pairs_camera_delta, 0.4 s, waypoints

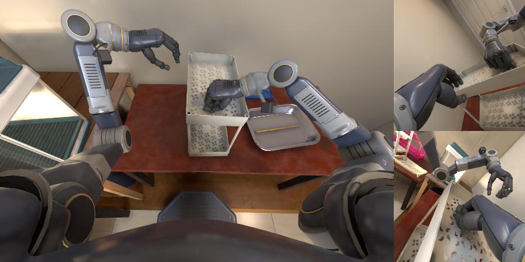R 43 -76 503, -35 46 82, -93 -29 -24, 0, tips 34 68 97, 21 42 63, 6 40 64, -10 37 59, -22 37 54. L -86 -232 477, 49 30 82, -81 49 31, 25, tips 15 -26 124, 21 -67 126, 4 -67 125, -13 -67 122, -27 -69 109. Base. Head 0 59. Camera 1272, 0 -51 -86

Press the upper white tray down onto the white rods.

R: position x=+1 y=+8 z=+14 rotation rx=+0.8 ry=+0.4 rz=-0.6 thumb thumb_x=-2 thumb_y=-18 thumb_z=+13 index index_x=+0 index_y=+0 index_z=+1 middle middle_x=+0 middle_y=+0 middle_z=+0 ring ring_x=+0 ring_y=+0 ring_z=+0 little little_x=+0 little_y=+0 little_z=+0 | L: position x=+89 y=-41 z=+36 rotation rx=-2.0 ry=-5.3 rz=+2.5 index index_x=+0 index_y=+0 index_z=+0 middle middle_x=+0 middle_y=+0 middle_z=+0 ring ring_x=+0 ring_y=+0 ring_z=+0 little little_x=+0 little_y=+0 little_z=+0 | base forward=+0 left=+0 turn_left=+0.0 | head pan=+0.1 tilt=+0.0
